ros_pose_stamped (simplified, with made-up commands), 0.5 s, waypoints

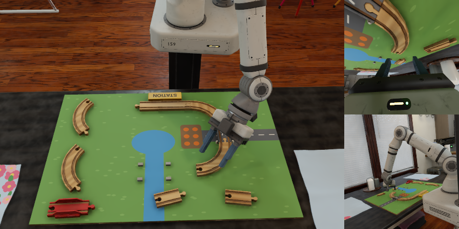R 652 115 67, 52 -44 -73, 64 77 0, 60. Camera 1204 45 828, -68 -6 -74, -8 100 0
pose: {position: {x: 0.6520, y: 0.1151, z: 0.0672}, orientation: {x: 0.319, y: 0.874, z: -0.124, w: 0.344}}
gripper: {position: 0.0604}

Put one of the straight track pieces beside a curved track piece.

pose: {position: {x: 0.7544, y: 0.0099, z: 0.0567}, orientation: {x: 0.512, y: 0.770, z: -0.212, w: 0.317}}
